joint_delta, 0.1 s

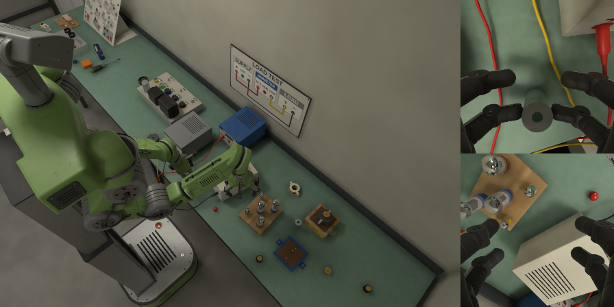R joints 20 -38 89 65 56 -143 -98, 423 -323 200, 9 -3 -100, -70 71 -9, 77, tips 18 -46 147, 18 47 147, -18 46 146, -18 -46 147. L joints -45 -49 79 59 15 -84 142, 367 -41 42, 32 -12 -94, -34 -94 0, 40, tips 18 28 131, 18 -27 131, -18 -21 128, -18 21 129. Torso joints 822. Base. Camera 33 -676 1245, 37 41 -83, 74 -67 0

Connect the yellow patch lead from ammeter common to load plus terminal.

R500500500500500500500499t500500500i500500500m500500500r500500500 L500500500500499500500506t500503500i500496500m500494500r500506500 B500500500
